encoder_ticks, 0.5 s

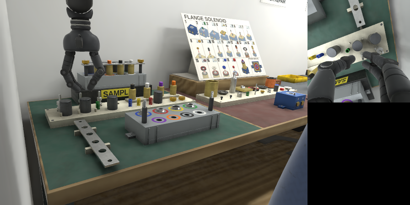R joints 114 -3 -115 79 -68 29 106, 794 201 105, -1 0 -100, 39 92 -1, 19, tips 0 -21 176, 15 20 178, -15 20 178. Torso joints 603. Base. Camera 55 386 268, 81 -51 -28, -52 -85 4
3350,2011,736,2951,1270,2376,3250,19,0,-21,176,15,20,178,-15,20,178,603,0,0,2048

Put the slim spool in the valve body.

3334,2001,727,2934,1279,2359,3241,18,0,-21,176,15,20,178,-15,20,178,603,0,0,2048
